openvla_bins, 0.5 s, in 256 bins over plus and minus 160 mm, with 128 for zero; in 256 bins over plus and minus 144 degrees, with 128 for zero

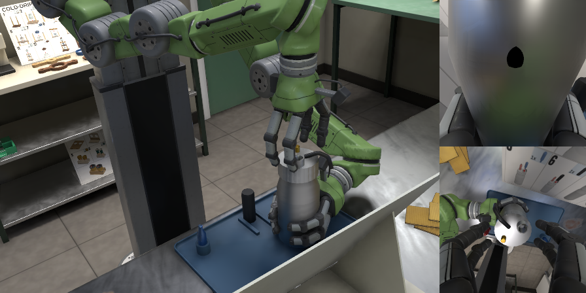R 141 6 826, 9 86 50, -64 44 -64, 78, tips 18 -47 146, 18 47 146, -18 47 147, -18 -47 147. L 124 156 883, -72 51 -47, -66 -33 67, 30, tips 19 26 144, 18 -20 143, -18 -21 143, -18 22 143. Base. Camera 638, -9 -86 -50

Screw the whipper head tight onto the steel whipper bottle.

129 142 136 128 128 128 124 128 135 128 128 120 128 128 120 128 128 135 128 128 128 128 128 128 128 31 128 128 128 128 128 128 128 128 127 128 128 128 128 128 128
